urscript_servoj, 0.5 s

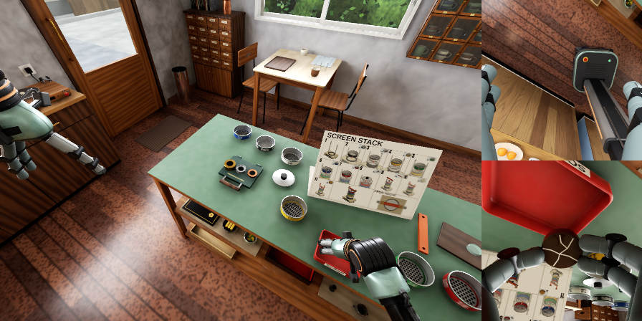R joints -24 21 125 6 -74 -78, 390 -327 97, 45 -12 -88, 1 99 -13, 31, tips 0 -25 130, 12 23 131, -12 22 130. L joints -5 144 116 -41 64 -73, 407 359 474, 0 0 -100, 0 -100 0, 126, tips 0 75 145, 12 -74 147, -12 -74 147. Torso joints 820. Base. Camera 128 -4 783, 69 -1 -72, -2 -100 0
servoj([-0.4249, 0.3683, 2.1812, 0.1130, -1.2857, -1.3643]) # right
rq_move(192) # right
set_thumb([0.000, -0.025, 0.130]) # right
set_index([0.012, 0.023, 0.131]) # right
set_middle([-0.012, 0.022, 0.130]) # right
servoj([-0.0903, 2.5051, 2.0273, -0.7163, 1.1240, -1.2757]) # left
rq_move(0) # left
set_thumb([0.000, 0.075, 0.145]) # left
set_index([0.012, -0.074, 0.147]) # left
set_middle([-0.012, -0.074, 0.147]) # left
set_torso([0.820])
set_base([0.000, 0.000, 0.0000])

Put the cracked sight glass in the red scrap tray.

servoj([-0.4282, 0.3714, 2.1846, 0.1126, -1.2854, -1.3610]) # right
rq_move(223) # right
set_thumb([0.000, -0.021, 0.128]) # right
set_index([0.012, 0.020, 0.130]) # right
set_middle([-0.012, 0.020, 0.129]) # right
servoj([-0.0851, 2.5014, 2.0322, -0.7197, 1.1243, -1.2721]) # left
set_base([-0.023, -0.009, -0.0400])
